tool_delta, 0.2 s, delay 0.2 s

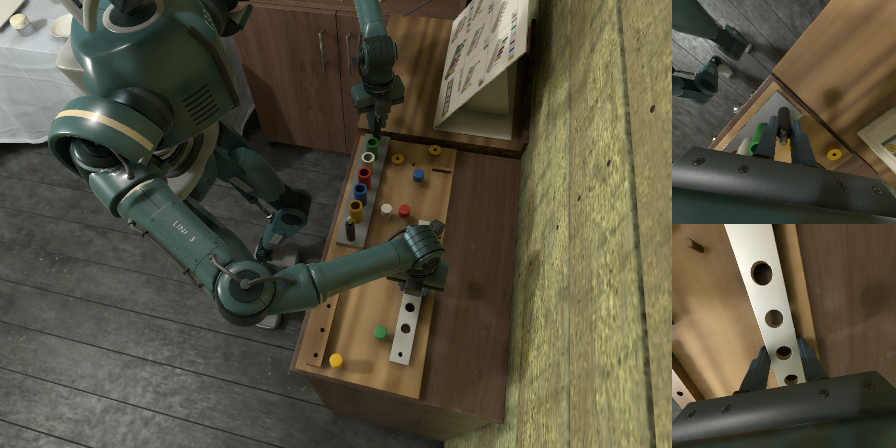R 104 893 339, 3 100 3, 96 -2 -27, 38. L 43 828 737, -1 100 1, 96 0 27, 18. Base. Camera 917, -6 87 49, 100 7 0

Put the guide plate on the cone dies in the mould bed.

R500500499500500500462 L500500510499499500511 B500500500
